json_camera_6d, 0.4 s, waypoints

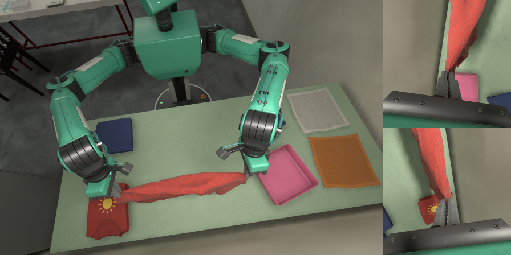R -243 211 555, 10 71 70, 11 69 -72, 3. L 182 145 553, 11 71 69, -9 -69 72, 4. Base. Camera 947, -6 -40 -91
{"right": {"position": [-0.243, 0.211, 0.555], "rotation": [0.989, -0.149, 0.004, 0.106, 0.687, -0.719], "gripper": 0.003}, "left": {"position": [0.182, 0.145, 0.553], "rotation": [-0.990, 0.142, 0.008, -0.093, -0.687, 0.721], "gripper": 0.004}, "base": [0.000, 0.000, 0.000]}

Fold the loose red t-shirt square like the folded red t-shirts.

{"right": {"position": [-0.247, 0.184, 0.595], "rotation": [0.989, -0.150, 0.002, 0.106, 0.688, -0.718], "gripper": 0.000}, "left": {"position": [0.178, 0.116, 0.593], "rotation": [-0.990, 0.140, 0.007, -0.092, -0.687, 0.721], "gripper": 0.003}, "base": [0.000, 0.000, 0.000]}
